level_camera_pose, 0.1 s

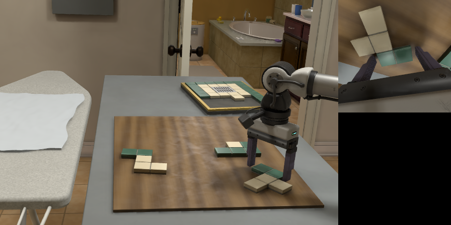R 256 466 998, 0 100 0, -67 0 74, 92. Base. Camera 495, 1 32 95, 100 -4 0
R564617499500600500433500574092 B500500500

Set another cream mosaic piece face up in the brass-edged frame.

R564616499500600500432500573065
